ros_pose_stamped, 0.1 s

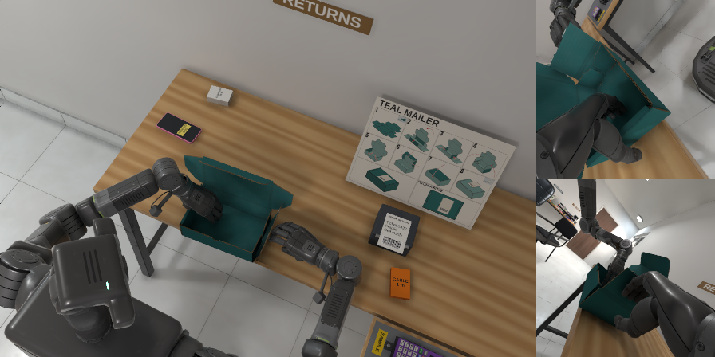R 475 -183 890, 18 65 -73, 1 74 67, 38, tips 15 22 124, 21 75 125, 4 75 125, -13 77 122, -28 80 110. L 488 87 824, 20 15 -97, -3 99 15, 74, tips 15 -2 125, 19 -89 125, 4 -92 125, -13 -92 122, -28 -94 108. Base. Camera -139 -363 2257, 49 19 -85, 43 -90 5
right_pose: {position: {x: 0.4755, y: -0.1830, z: 0.8896}, orientation: {x: 0.037, y: 0.930, z: 0.355, w: 0.084}}
right_gripper: {position: 0.0377}
right_thumb: {thumb_x: 0.0152, thumb_y: 0.0221, thumb_z: 0.1236}
right_index: {index_x: 0.0207, index_y: 0.0745, index_z: 0.1253}
right_middle: {middle_x: 0.0040, middle_y: 0.0753, middle_z: 0.1249}
right_ring: {ring_x: -0.0126, ring_y: 0.0774, ring_z: 0.1217}
right_little: {little_x: -0.0279, little_y: 0.0796, little_z: 0.1095}
left_pose: {position: {x: 0.4881, y: 0.0873, z: 0.8244}, orientation: {x: -0.006, y: 0.992, z: 0.075, w: 0.102}}
left_gripper: {position: 0.0735}
left_thumb: {thumb_x: 0.0146, thumb_y: -0.0019, thumb_z: 0.1248}
left_index: {index_x: 0.0194, index_y: -0.0893, index_z: 0.1249}
left_middle: {middle_x: 0.0043, middle_y: -0.0915, middle_z: 0.1254}
left_ring: {ring_x: -0.0128, ring_y: -0.0925, ring_z: 0.1220}
left_little: {little_x: -0.0276, little_y: -0.0936, little_z: 0.1076}
base: {forward: 0.0000, left: 0.0000, turn_left: 0.000}

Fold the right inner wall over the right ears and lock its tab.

right_pose: {position: {x: 0.4784, y: -0.1694, z: 0.8905}, orientation: {x: 0.028, y: 0.915, z: 0.391, w: 0.093}}
right_gripper: {position: 0.0460}
right_thumb: {thumb_x: 0.0149, thumb_y: 0.0166, thumb_z: 0.1241}
right_index: {index_x: 0.0209, index_y: 0.0765, index_z: 0.1255}
right_middle: {middle_x: 0.0040, middle_y: 0.0781, middle_z: 0.1261}
right_ring: {ring_x: -0.0127, ring_y: 0.0772, ring_z: 0.1217}
left_pose: {position: {x: 0.4866, y: 0.0883, z: 0.8193}, orientation: {x: -0.004, y: 0.992, z: 0.082, w: 0.100}}
left_gripper: {position: 0.0743}
left_thumb: {thumb_x: 0.0146, thumb_y: -0.0020, thumb_z: 0.1248}
left_index: {index_x: 0.0214, index_y: -0.0912, index_z: 0.1253}
left_middle: {middle_x: 0.0043, middle_y: -0.0918, middle_z: 0.1254}
left_ring: {ring_x: -0.0127, ring_y: -0.0927, ring_z: 0.1220}
left_little: {little_x: -0.0277, little_y: -0.0937, little_z: 0.1077}
